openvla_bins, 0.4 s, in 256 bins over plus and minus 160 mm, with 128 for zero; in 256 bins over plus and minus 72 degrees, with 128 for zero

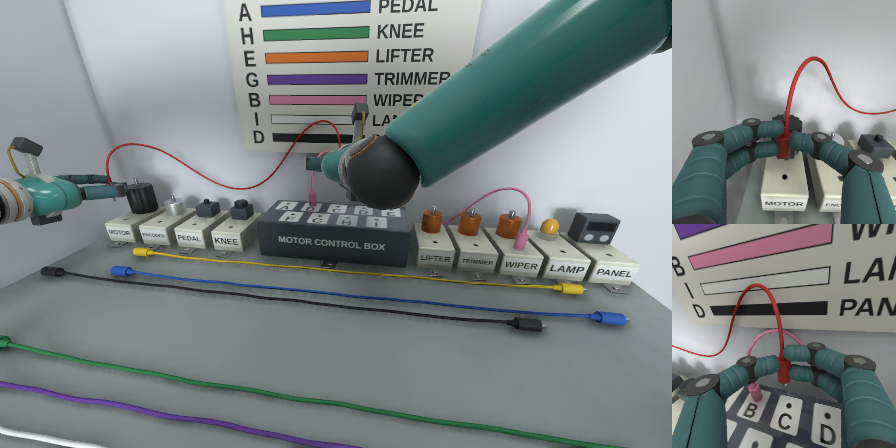R 6 -109 494, -17 -25 95, 98 -1 17, 5, tips 0 -13 129, 12 8 130, -12 12 131. L -423 -74 518, 15 -27 95, 99 9 -13, 6, tips 0 13 129, 12 -8 131, -12 -12 131. Base. Head -7 25. Camera 1062, 0 -91 -42

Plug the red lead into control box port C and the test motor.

127 146 141 131 132 127 0 128 126 129 128 130 130 128 130 130 129 141 137 129 128 127 0 128 131 131 128 125 130 128 125 130 128 128 128 128 128
